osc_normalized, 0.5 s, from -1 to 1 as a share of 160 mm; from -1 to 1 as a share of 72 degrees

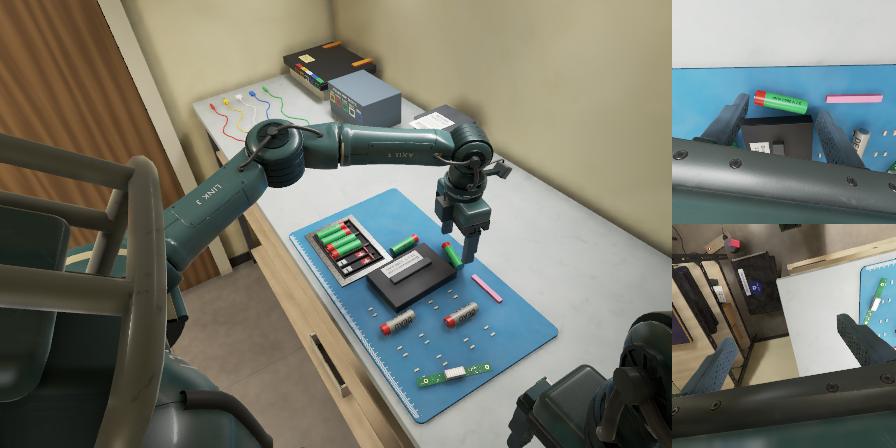R 362 -205 239, 0 0 -100, 0 100 0, 110. L 607 195 54, 0 -1 -100, -24 -97 1, 74. Base. Camera 190 -206 634, 29 68 -68, 87 -48 -10

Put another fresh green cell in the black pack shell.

[0.000, 0.000, 0.000, 0.000, 0.000, 0.000, -1.00, -0.024, 0.027, -0.140, 0.000, 0.000, 0.000, -0.34, 0.000, 0.000, 0.000]
